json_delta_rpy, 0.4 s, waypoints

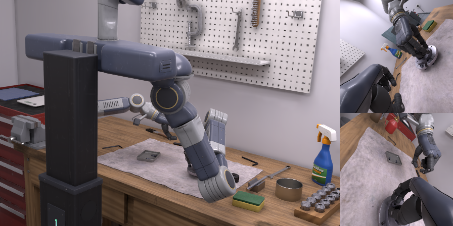R 407 -95 63, 10 1 -100, 38 92 5, 17, tips 15 31 125, 24 63 125, 6 63 125, -10 40 66, -22 40 59. L 502 39 101, 40 -32 -86, -15 90 -40, 9, tips 18 -30 106, 18 -64 108, 6 -44 74, -10 -40 66, -21 -39 60. Base. Camera -932 -956 677, 78 57 -26, 60 -80 4

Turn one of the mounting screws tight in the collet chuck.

{"right": {"position": {"x": 0.2, "y": 0.2, "z": 25.7}, "thumb": {"thumb_x": 0.0, "thumb_y": -0.1, "thumb_z": 0.0}, "index": {"index_x": 0.1, "index_y": -0.3, "index_z": 0.2}, "middle": {"middle_x": -0.1, "middle_y": -0.2, "middle_z": 0.2}, "ring": {"ring_x": 0.0, "ring_y": 0.0, "ring_z": 0.1}, "little": {"little_x": 0.2, "little_y": 0.0, "little_z": 0.0}}, "left": {"thumb": {"thumb_x": 0.2, "thumb_y": -0.7, "thumb_z": 0.0}, "index": {"index_x": 0.0, "index_y": 0.2, "index_z": -0.1}, "middle": {"middle_x": -0.1, "middle_y": 0.7, "middle_z": -0.6}, "ring": {"ring_x": -0.1, "ring_y": -0.2, "ring_z": -0.9}, "little": {"little_x": 0.3, "little_y": 0.1, "little_z": 0.1}}}
